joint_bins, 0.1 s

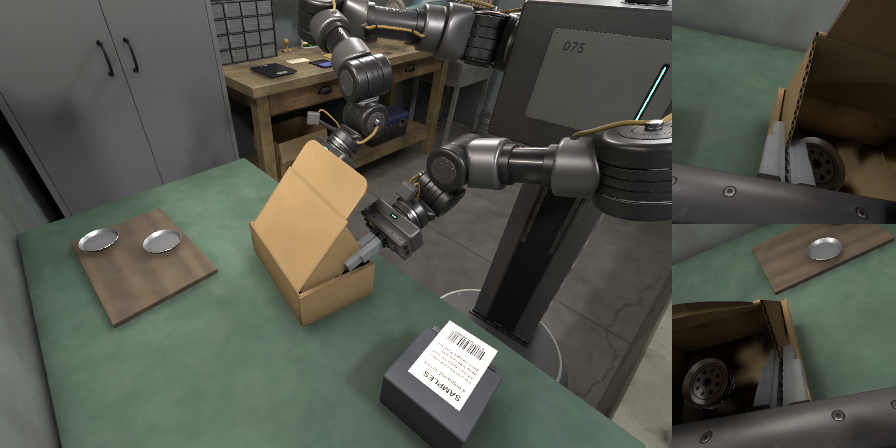R joints 104 51 -120 129 -70 -55 2, 552 -370 973, 74 -19 -64, -27 -96 -3, 2. L joints 84 -17 -108 78 -52 -69 -22, 610 -173 950, 90 -21 -38, -23 -97 2, 2. Torso joints 733. Base. Camera 939 114 1371, -56 -55 -61, -70 71 0

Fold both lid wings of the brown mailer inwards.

128 128 128 128 128 128 128 60 128 128 128 128 128 128 128 0 128 128 128 128
